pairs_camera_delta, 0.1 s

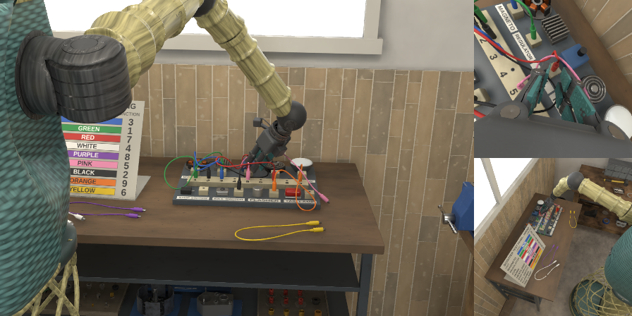R 60 14 1970, -42 59 70, 75 -22 63, 22. Base. Camera 775, 2 -94 -35

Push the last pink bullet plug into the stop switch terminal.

position x=+13 y=-26 z=-23 rotation rx=-0.1 ry=+0.0 rz=+0.1 | base forward=+0 left=+0 turn_left=+0.0
